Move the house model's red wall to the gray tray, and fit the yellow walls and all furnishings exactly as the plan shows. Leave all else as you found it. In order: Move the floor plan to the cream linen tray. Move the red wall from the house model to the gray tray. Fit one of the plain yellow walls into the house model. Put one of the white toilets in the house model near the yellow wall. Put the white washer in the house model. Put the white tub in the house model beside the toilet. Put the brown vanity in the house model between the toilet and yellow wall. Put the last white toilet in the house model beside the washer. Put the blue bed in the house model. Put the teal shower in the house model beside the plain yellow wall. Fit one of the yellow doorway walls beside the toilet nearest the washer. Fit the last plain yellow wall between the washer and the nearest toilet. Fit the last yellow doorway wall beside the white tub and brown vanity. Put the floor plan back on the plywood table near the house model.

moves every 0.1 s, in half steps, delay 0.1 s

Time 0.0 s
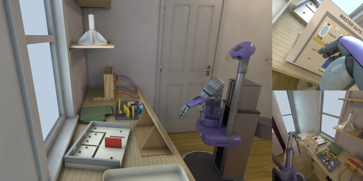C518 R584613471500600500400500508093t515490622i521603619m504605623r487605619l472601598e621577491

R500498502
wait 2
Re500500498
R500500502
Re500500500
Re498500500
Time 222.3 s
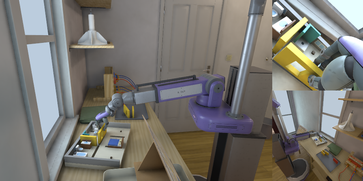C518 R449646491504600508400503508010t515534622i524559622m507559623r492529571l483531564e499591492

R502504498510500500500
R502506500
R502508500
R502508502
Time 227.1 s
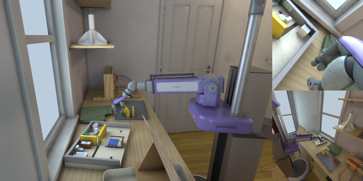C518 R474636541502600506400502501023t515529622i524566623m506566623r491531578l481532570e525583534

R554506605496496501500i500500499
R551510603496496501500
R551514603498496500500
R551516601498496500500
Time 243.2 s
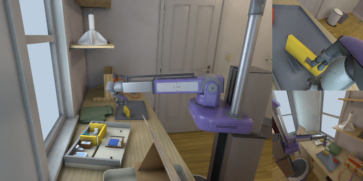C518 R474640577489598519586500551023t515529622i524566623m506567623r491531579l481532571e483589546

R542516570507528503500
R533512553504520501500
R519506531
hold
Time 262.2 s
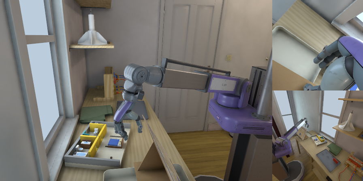C518 R504587386546589504412546488043t515517622i521575623m504575623r487576620l472578607e525535406

R562472459504494489500i501500500
R552482473503494493500t500501500i500501500m500501500l501500500
R531490489t500502500
R512496498l500499500
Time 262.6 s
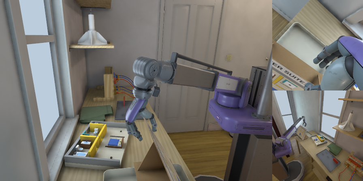C518 R515583379550586508415551486042t515518622i521575623m504575623r487576620l473578607e531532399

R502498502500500498500
R500498502
Rl500499500
R509512505
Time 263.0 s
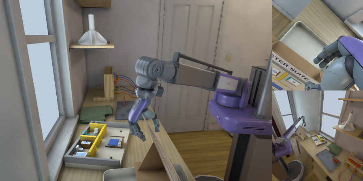C518 R515583379551586508415552486041t515520622i521575623m504575623r487576620l472577607e531531399

R521536507l501499500
R534556509
R540566510
R538562508
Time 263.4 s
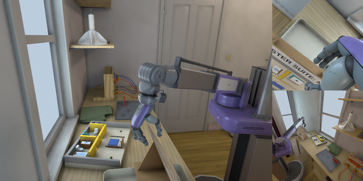C518 R520592380551586508416552486041t515520622i521575623m504575623r487576620l473576607e537541401

R531548505502502500500
R521530505
R511510504500500500500
R503500504
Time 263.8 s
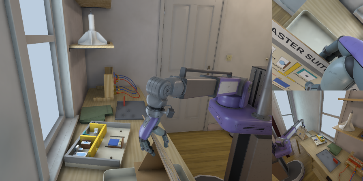C518 R525601381551585508416552487041t515520622i521575623m504575623r487576620l473576607e541547401

R500498502
hold
Rt500501500i500499500m500498500r500498500l499494501
Rt500504500i500496500m500495500r500495500l499491501
Rm500495500r500495500
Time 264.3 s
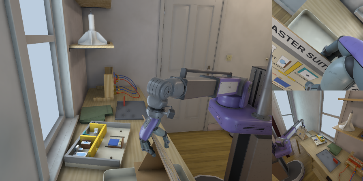C518 R525601381551586508416552487040t515520622i521575623m504574623r487575620l472573608e541547401

Rt500504500i500496500m500495500r500494500l500496500
Rt499504500i500496500m500495500r500494500
Rt499504500i500496500m500495500r500494500l500498500
Rt500504500i500496500m500495500r500494500l500494500
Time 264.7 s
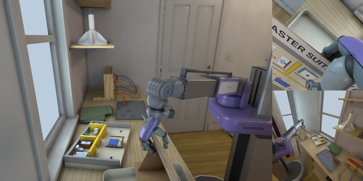C518 R525601381551586508416552487029t515525622i521570623m504568623r487568620l472567608e541547401

Rt500504500i500496500m500495500r500494500l500493500
Rt500504500i500496500m500495500r500494500l501492500
Rt500504500i500496500m500495500r500494500l501493499
Rt500505500i500495500m500495500r500494500l500494499
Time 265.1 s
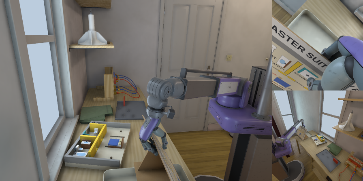C518 R525601381551586508416552487018t515530622i521564623m504561623r487559620l472558608e541547401

Rt500505500i500495499m500495500r500494500
Rt500505500i500496499m500495500r500494500l500502500
Rt500505500i500496499m500495500l500504501
Rt500505500i500499500m500495500r500499499
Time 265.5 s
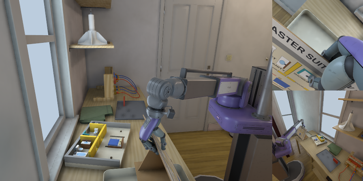C518 R525601381551586508416552487006t515536622i521559622m504555623r487553620l472557607e541547401

Rt500505500i500501500l500503500
Rt500501500m500499500
Ri500501500
Rt500500499
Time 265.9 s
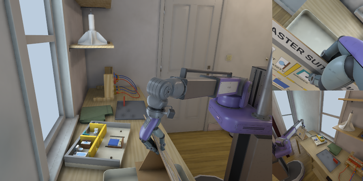C518 R525601381551586508416552487005t515537623i521559622m504553624r487554619l472560608e541547401

Ri500501500r500501500
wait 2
Ri500501501
Rt500504499i500504501m500498499l500498500
Rt501509497i500501500m500496498
hold
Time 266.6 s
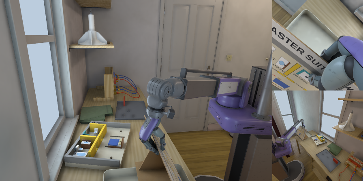C518 R525601381551586508416552487005t515538622i521563623m504553623r487554619l472558608e541547401

Ri500498499
Ri500499500m500495498l500499500
hold
Rt500506498
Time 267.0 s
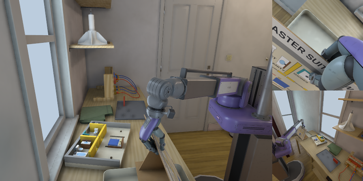C518 R525601381551586508416552486003t515539621i521561622m503553623r487554619l472557608e541547401

hold
hold
R515492504t501510496i500498499m501494497l500499500
R529484505t502513495i500496499m501493497r501499500
R544472509
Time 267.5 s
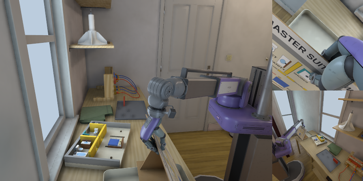C518 R528600381551586508416552486001t515541621i521559622m504553624r487554619l472556607e543546402

R548460510m501492496l501499500
R540448508t500510496i500497499m501491496
R527438506r500499500
R513432504i500494498m500493497
